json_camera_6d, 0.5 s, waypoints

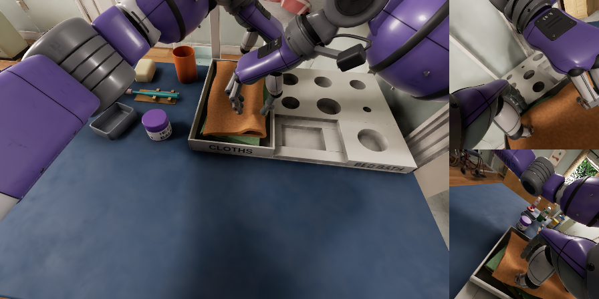R 56 -84 403, 0 55 83, -99 -13 9, 34, tips 15 22 124, 21 71 126, 4 71 125, -12 72 122. L 84 -193 475, 0 56 83, -99 -14 9, 34, tips 15 -23 124, 21 -71 125, 4 -71 125, -13 -72 122. Base. Head 8 56. Camera 355, 0 -56 -83
{"right": {"position": [0.056, -0.084, 0.403], "rotation": [-0.158, 0.822, -0.548, -0.987, -0.131, 0.088], "gripper": 0.034, "thumb": [0.015, 0.022, 0.124], "index": [0.021, 0.071, 0.126], "middle": [0.004, 0.071, 0.125], "ring": [-0.012, 0.072, 0.122]}, "left": {"position": [0.084, -0.193, 0.475], "rotation": [-0.160, 0.818, -0.553, -0.987, -0.135, 0.086], "gripper": 0.034, "thumb": [0.015, -0.023, 0.124], "index": [0.021, -0.071, 0.125], "middle": [0.004, -0.071, 0.125], "ring": [-0.013, -0.072, 0.122]}, "base": [0.000, 0.000, 0.000], "head": [0.138, 0.978]}

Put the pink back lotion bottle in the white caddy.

{"right": {"position": [0.062, -0.085, 0.401], "rotation": [-0.158, 0.817, -0.555, -0.987, -0.130, 0.090], "gripper": 0.034, "thumb": [0.015, 0.022, 0.125], "index": [0.021, 0.071, 0.126], "middle": [0.004, 0.072, 0.126], "ring": [-0.012, 0.071, 0.122]}, "left": {"position": [0.090, -0.193, 0.473], "rotation": [-0.159, 0.818, -0.553, -0.987, -0.134, 0.085], "gripper": 0.033, "thumb": [0.015, -0.022, 0.124], "index": [0.021, -0.071, 0.125], "middle": [0.004, -0.071, 0.125], "ring": [-0.013, -0.072, 0.122]}, "base": [0.000, 0.000, 0.000], "head": [0.138, 0.975]}
